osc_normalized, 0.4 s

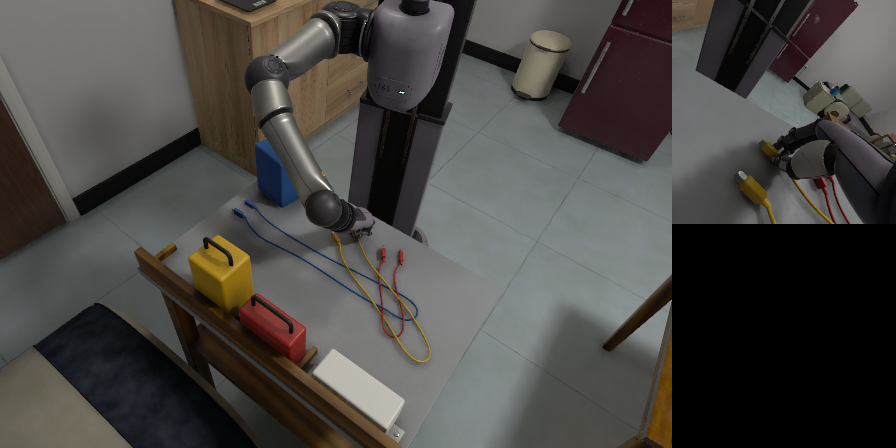R 407 27 15, -14 -6 -99, -79 61 7, 2, tips 14 40 103, 21 56 107, 5 54 107, -8 34 56. Base. Camera 1082 193 788, -65 -20 -73, -37 93 7

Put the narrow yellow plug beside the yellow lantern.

[-0.004, 0.001, 0.127, 0.000, 0.000, 0.000, 1.00, 0.000, 0.000, 0.000, 0.000, 0.000, 0.000, 0.000, 0.000, 0.000, 0.000, 0.000, 0.000, 0.000, 0.000, 0.000]
